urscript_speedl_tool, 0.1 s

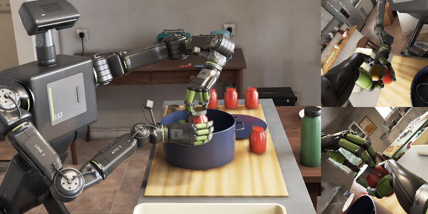R 115 609 1565, 72 7 69, 70 -6 -72, 42, tips 16 16 124, 21 74 125, 4 71 124, -13 74 120, -27 82 109. L 99 550 1548, -1 100 0, 72 1 70, 50, tips 18 -16 124, 23 -82 125, 5 -79 125, -10 -43 56, -22 -42 51. Base. Camera 1634, -2 33 94, 100 5 0

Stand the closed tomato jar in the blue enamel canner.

speedl(in_tool([0.000, 0.000, 0.000, 0.00, 0.00, 0.00]), a=5) # right
rq_move(141) # right
set_thumb([-0.005, -0.053, 0.000]) # right
set_index([0.000, 0.031, 0.000]) # right
set_middle([0.000, 0.016, 0.000]) # right
set_ring([0.000, 0.019, 0.001]) # right
set_little([-0.001, 0.019, -0.001]) # right
speedl(in_tool([0.000, 0.000, 0.000, 0.00, 0.00, 0.00]), a=5) # left
rq_move(162) # left
set_thumb([0.000, 0.000, 0.000]) # left
set_index([0.000, 0.000, 0.000]) # left
set_middle([0.000, 0.000, 0.000]) # left
set_ring([0.000, 0.000, 0.000]) # left
set_little([0.000, 0.000, 0.000]) # left
set_base([0.000, 0.000, 0.00])
